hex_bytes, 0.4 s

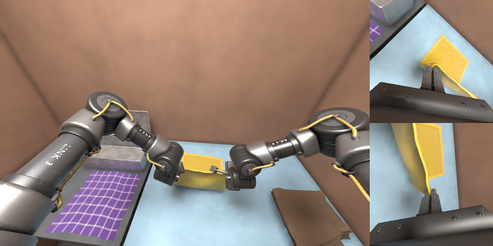R 206 578 400, 6 79 62, 7 -62 78, 3. L -52 580 421, 6 79 61, 94 -25 23, 3. Base. Head 6 34. Camera 1641, 0 57 82, 100 0 0

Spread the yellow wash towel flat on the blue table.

80954E8718617FE7FCFFF5816F186A82B7AB806F26800800800800800
